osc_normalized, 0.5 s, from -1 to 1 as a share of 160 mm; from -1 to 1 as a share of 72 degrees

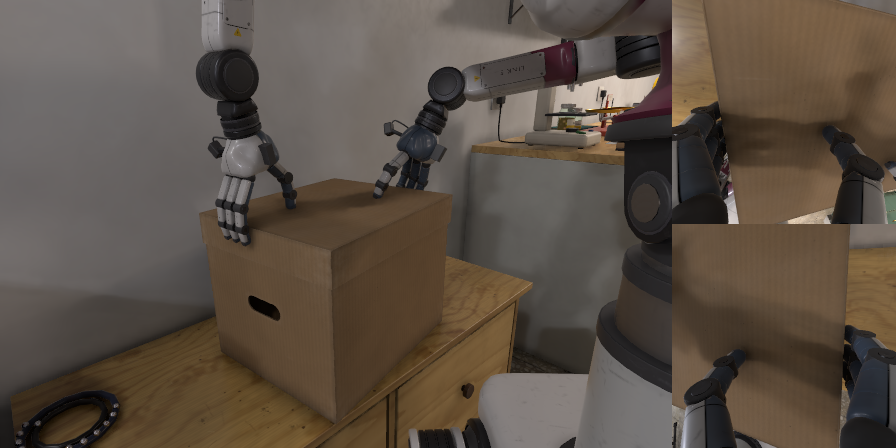R 522 248 297, -7 47 -88, 81 -48 -32, 108, tips 0 -55 147, 23 70 145, 0 71 145, -23 71 145. L 354 477 302, 21 -13 -97, 78 -57 24, 108, tips 0 55 147, 23 -71 145, 0 -71 145, -23 -71 145. Camera -296 308 492, 95 7 -31, 7 -100 -3

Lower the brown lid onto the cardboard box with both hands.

[-0.002, 0.004, -0.212, -0.002, 0.001, 0.002, -0.47, 0.000, 0.011, -0.001, 0.000, -0.006, 0.000, 0.000, -0.006, -0.001, 0.000, -0.006, -0.001, 0.000, 0.004, -0.226, -0.008, -0.001, -0.002, -0.48, 0.000, 0.000, 0.000, 0.000, 0.000, 0.000, 0.000, 0.006, 0.000, 0.000, 0.000, 0.000]
